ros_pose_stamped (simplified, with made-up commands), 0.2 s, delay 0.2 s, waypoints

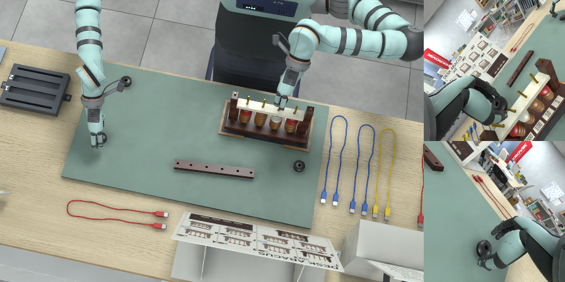R 635 -411 897, 0 0 -100, 99 14 0, 49, tips 13 8 105, 18 70 105, 3 70 105. L 496 87 1055, 0 0 -100, -99 16 0, 27, tips 13 -19 104, 18 -58 105, 3 -58 105. Base. Camera 1327 0 2583, -40 -5 -92, -18 98 3
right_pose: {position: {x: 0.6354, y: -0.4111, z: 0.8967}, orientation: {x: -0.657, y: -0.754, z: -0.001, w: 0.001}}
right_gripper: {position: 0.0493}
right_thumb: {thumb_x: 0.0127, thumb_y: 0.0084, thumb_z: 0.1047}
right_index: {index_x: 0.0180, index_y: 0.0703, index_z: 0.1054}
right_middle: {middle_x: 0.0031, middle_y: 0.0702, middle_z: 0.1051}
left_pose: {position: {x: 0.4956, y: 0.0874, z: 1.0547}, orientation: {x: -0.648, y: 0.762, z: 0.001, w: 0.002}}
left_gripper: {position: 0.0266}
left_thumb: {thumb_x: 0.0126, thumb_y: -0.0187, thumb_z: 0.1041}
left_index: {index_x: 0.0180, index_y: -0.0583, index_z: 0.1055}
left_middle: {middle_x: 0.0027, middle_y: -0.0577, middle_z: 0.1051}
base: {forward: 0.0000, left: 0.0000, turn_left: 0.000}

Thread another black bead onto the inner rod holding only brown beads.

right_pose: {position: {x: 0.6352, y: -0.4107, z: 0.8823}, orientation: {x: -0.657, y: -0.754, z: -0.001, w: 0.002}}
right_gripper: {position: 0.0396}
right_thumb: {thumb_x: 0.0127, thumb_y: 0.0135, thumb_z: 0.1047}
right_index: {index_x: 0.0180, index_y: 0.0653, index_z: 0.1054}
right_middle: {middle_x: 0.0031, middle_y: 0.0652, middle_z: 0.1051}
left_pose: {position: {x: 0.4954, y: 0.0881, z: 1.0451}, orientation: {x: -0.648, y: 0.762, z: 0.002, w: 0.001}}
left_gripper: {position: 0.0118}
left_thumb: {thumb_x: 0.0137, thumb_y: -0.0333, thumb_z: 0.1011}
left_index: {index_x: 0.0174, index_y: -0.0483, index_z: 0.1030}
left_middle: {middle_x: 0.0032, middle_y: -0.0525, middle_z: 0.1037}
base: {forward: 0.0002, left: 0.0002, turn_left: -0.001}
